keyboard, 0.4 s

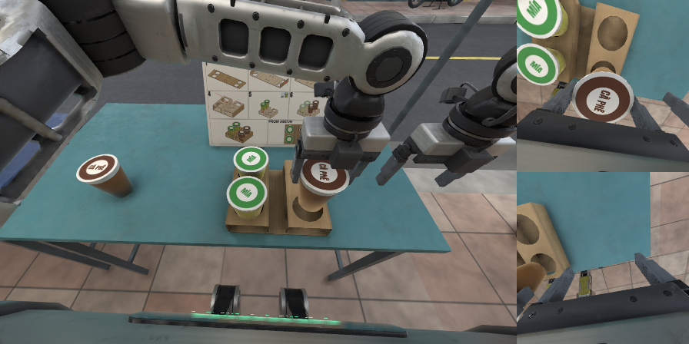R 311 293 211, 2 100 0, 100 -1 -3, 110. L 123 279 205, 0 100 0, 100 0 -4, 91. Base. Head 2 52. Camera 460, 0 79 62, 100 0 0

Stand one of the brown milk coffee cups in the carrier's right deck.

L> d1 f15 x8
